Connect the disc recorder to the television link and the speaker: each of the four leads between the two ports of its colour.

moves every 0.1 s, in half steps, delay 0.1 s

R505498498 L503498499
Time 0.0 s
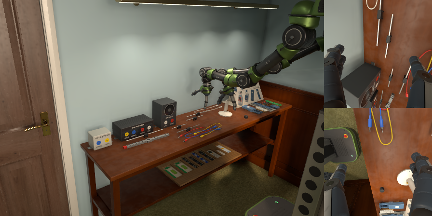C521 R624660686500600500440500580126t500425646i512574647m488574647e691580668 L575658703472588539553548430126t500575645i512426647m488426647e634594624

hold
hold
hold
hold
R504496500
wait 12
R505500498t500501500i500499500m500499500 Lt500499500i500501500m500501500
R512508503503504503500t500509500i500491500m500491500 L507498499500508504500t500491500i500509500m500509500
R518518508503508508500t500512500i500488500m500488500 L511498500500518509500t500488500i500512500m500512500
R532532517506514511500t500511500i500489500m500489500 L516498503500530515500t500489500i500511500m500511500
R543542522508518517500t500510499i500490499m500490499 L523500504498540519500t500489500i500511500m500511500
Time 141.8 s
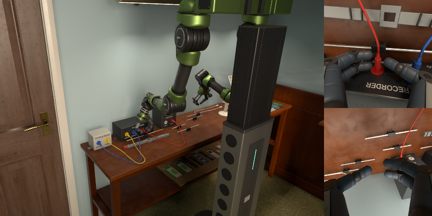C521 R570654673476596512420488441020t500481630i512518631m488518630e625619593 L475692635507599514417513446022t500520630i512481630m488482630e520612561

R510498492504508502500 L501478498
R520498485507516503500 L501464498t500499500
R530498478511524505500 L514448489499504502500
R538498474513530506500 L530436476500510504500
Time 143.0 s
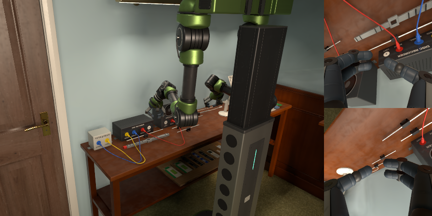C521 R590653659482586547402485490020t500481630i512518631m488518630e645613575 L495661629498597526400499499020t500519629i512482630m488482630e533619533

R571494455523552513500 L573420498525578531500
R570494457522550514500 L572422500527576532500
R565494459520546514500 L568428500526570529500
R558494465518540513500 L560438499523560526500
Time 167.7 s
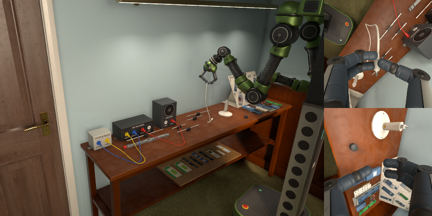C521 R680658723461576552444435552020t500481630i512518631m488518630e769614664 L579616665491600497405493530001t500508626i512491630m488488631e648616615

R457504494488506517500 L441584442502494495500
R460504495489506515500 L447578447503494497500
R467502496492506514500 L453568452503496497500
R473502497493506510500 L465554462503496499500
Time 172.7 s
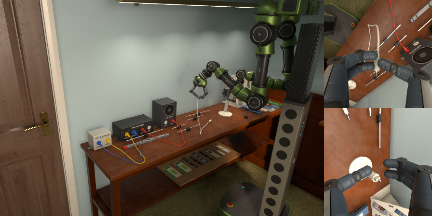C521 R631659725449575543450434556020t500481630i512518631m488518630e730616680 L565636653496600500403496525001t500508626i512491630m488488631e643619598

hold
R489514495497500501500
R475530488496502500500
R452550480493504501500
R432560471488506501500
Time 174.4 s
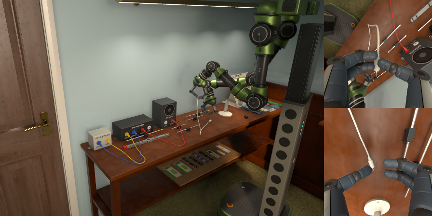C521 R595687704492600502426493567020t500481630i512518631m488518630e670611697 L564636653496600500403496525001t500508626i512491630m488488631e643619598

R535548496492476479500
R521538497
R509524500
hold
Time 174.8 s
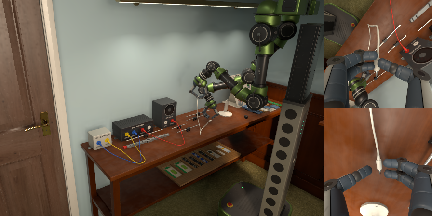C521 R600696703504600498418504556020t500481630i512518631m488518630e661606698 L564636653496600500403496525001t500508626i512491630m488488631e643619598

hold
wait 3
R501502498
R499508497
R500512496502498501500
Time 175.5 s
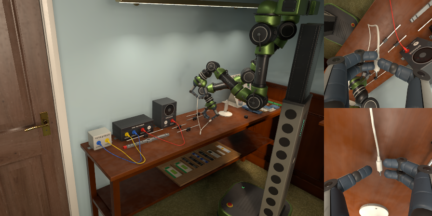C521 R600697703504600498417505556020t500481630i512518631m488518630e660606698 L564636653496600500403496525001t500508626i512491630m488488631e643619598

R501512498
R501512498
R500512500500500500500
R502514501
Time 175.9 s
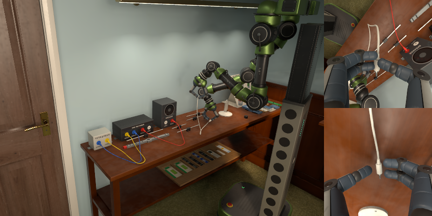C521 R599699703504600498417504556020t500481630i512518631m488518630e658605698 L564636653496600500403496525001t500508626i512491630m488488631e643619598

R502514501
R504514500
R503512499
R503512499
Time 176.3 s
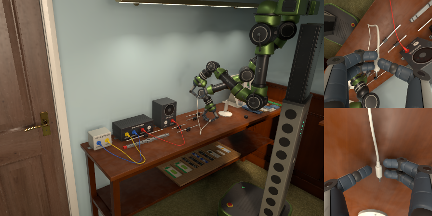C521 R599701703504600498417504556020t500481630i512518631m488518630e656603699 L564636653496600500403496525001t500508626i512491630m488488631e643619598

R503512499
R503512499
R503498499i500501500
hold
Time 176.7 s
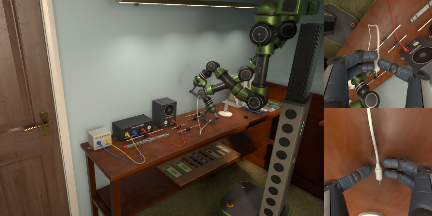C521 R599703703504600498417504556020t500481629i512517630m488518630e654602699 L565636653496600500403496525001t500508626i512491630m488488631e643619598

Rm500500501
hold
hold
hold
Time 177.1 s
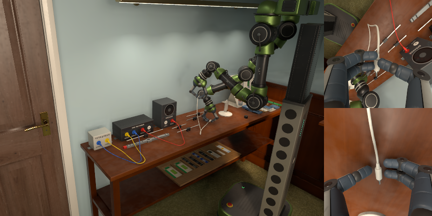C521 R599702703504600498417504556020t500481629i512518630m488518631e655602699 L564636653496600500403496525001t500508626i512491630m488488631e643619598

hold
R504500502t500505500i500495500m500495500
R505500504
Rt500505500m500495500
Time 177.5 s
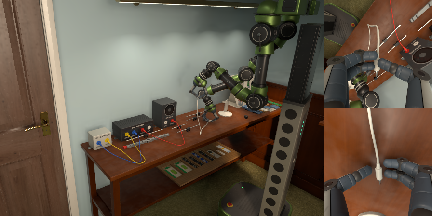C521 R599702703504600498417504556019t500481629i512518630m488517631e655602699 L564636653496600500403496525001t500508626i512491630m488488631e643619598

Rt500505500i500495500m500495500
Rt500505500i500495500m500495500
Rt500502500m500495500
Ri500499500m500499499
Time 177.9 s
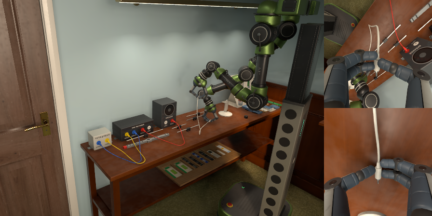C521 R600702703504600498417504556008t500487629i512512631m488512631e655602699 L564636653496600500403496525001t500508626i512491630m488488631e643619598

R503500499t500511493i500492496m500491495
Rt500520484i500485490m500484489
Rt500525477i500480486m500479485
Rt500523479
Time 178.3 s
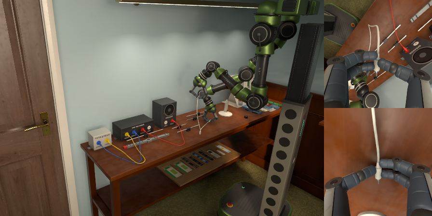C521 R599703703504600498417504556004t500490628i512510630m488511631e655602699 L564636653496600500403496525001t500508626i512491630m488488631e643619598

Rt500520484
hold
hold
hold
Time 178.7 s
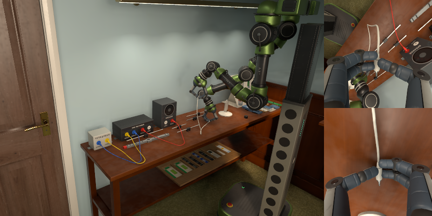C521 R600703703504600498417504556001t500492625i512510630m488512631e655602699 L564636653496600500403496525001t500508626i512491630m488488631e643619598

hold
R504484500499500497500 L503496499503494499500
R504470500 L503492497503488497500
R500458500500502504500 L506490496504482495500
R493454501503506512500 L509488495504480495500
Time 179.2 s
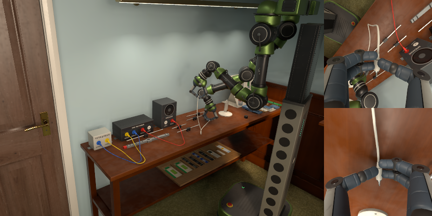C521 R600700703505600498417505556001t500492625i512510630m488512631e656603699 L564636653497600501402497522001t500508626i512491630m488488631e643619598

R488446501507512523500 L511488494506480496500
R483438503509516533500 L512488492506480496500
R487426505510514540500 L511490490507478494500
R491414509512508545500 L510488487505474494500
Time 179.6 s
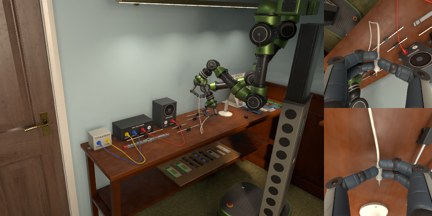C521 R597691704492600502421492561001t500492625i512510630m488512631e667610697 L566634652499600504401499510001t500508626i512491630m488488631e643619599

R501404516515492549500 L501484483508468493500
R512398523522476549500 L493482477508462493500
R524406529528456544500 L482480472510456493500
R532420530532442536500 L475480469510454493500
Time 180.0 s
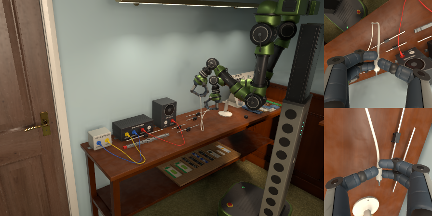C521 R596676707465593510424466555001t500492625i512510630m488512631e685616693 L566632649502600509400503492001t500508626i512491630m488488631e642619600

R541436530535432525500 L471480467510452493500
R546448530537428515500 L473484468510454493500
R554458527537426506500 L479488469510454493500
R560464523537426497500 L485492469510454493500
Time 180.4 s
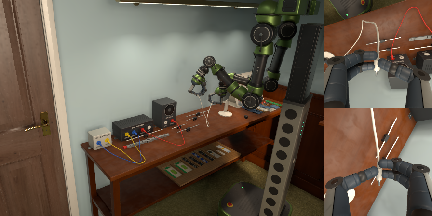C521 R602665712448585510416447515001t500492625i512510630m488512631e699618690 L561629644503599515406508466001t500508626i512491630m488488631e638619603

R566466519535426490500 L494494471510454493500
R570468516535426485500 L499496473510454492500
R571472513533426480500 L504500476512454492500
R570476510533428476500 L510504478512454492500
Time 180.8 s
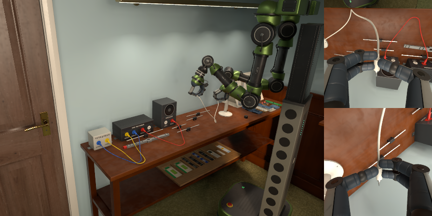C521 R613660715449586505417453469001t500492625i512510630m488512631e708619688 L559628639503597522419515444001t500508626i512491630m488488631e636619604

R564480505531434475500 L515508482512456492500
R555486501526442477500 L517510488510462493500
R543490498520454480500 L517512492509470495500
R531494499516464485500 L515510496506478496500
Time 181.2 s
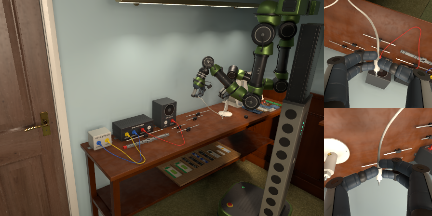C521 R623657715460592503430472435001t500492625i512510630m488512631e715619687 L561630637501596529435522427001t500508626i512491630m488488631e638619603

R521498498 L510506498505486498500
L505502498503492499500
hold
hold
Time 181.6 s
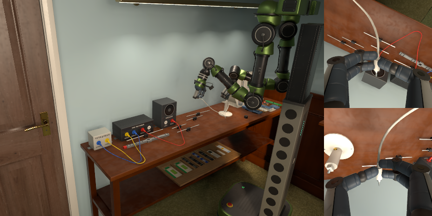C521 R626657715465593503437479425001t500492625i512510630m488512631e718618687 L562631637499595532441525423001t500508626i512491630m488488631e640619602

hold
hold
B500504499
B501510497
B502518495
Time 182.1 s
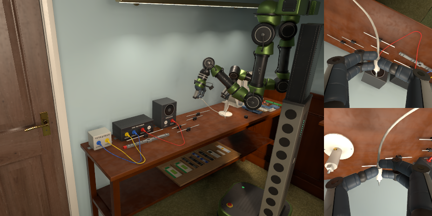C521 R626657715464593503437478425001t500492625i512510630m488512631e718618686 L562631636499595531441525423001t500508626i512491630m488488631e639619601

B503525494
B504532492
B505538490
B506544489
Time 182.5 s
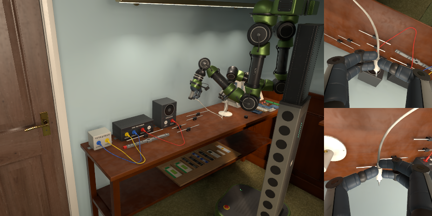C521 R619657708465593504435478427001t500492625i512510630m488512631e711618679 L553631631500595531440525424001t500508626i512491630m488488631e631619595

B507549488
B507553486
B507557485
B508561484
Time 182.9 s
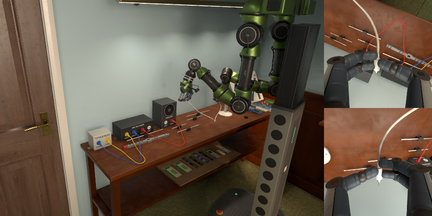C521 R605657695465593505433479429001t500492625i512510630m488512631e697618663 L537631621501595531437525427001t500508626i512491630m488488631e614619582

B509563483
B509565483
B509566483
B509565483
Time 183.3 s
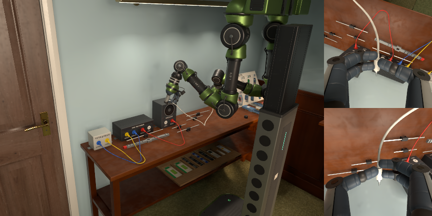C521 R588657680465593507429479433001t500492625i512510630m488512631e679618643 L516631609503595531433525430001t500508626i512491630m488488631e591619567

B508564483
B508563484
B508561484
B508557485
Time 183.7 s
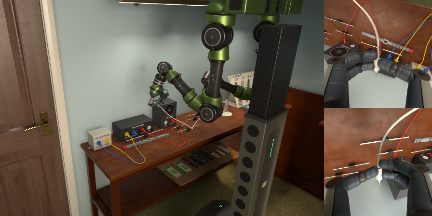C521 R569657665466593509426479437001t500492625i512510630m488512631e658618624 L494631598505595531430525434001t500508626i512491630m488488631e567619552

B507553486
B506548488
B505543489
B505538490
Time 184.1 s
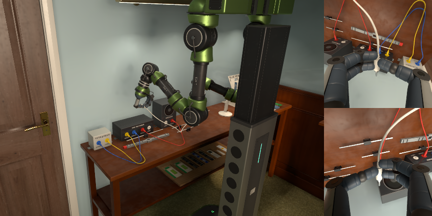C521 R554657654466594510423479440001t500492625i512510630m488512631e640618609 L475631590506595531427525437001t500508626i512491630m488488631e546619541

B504531491
B503524494
B502517496
B501510497
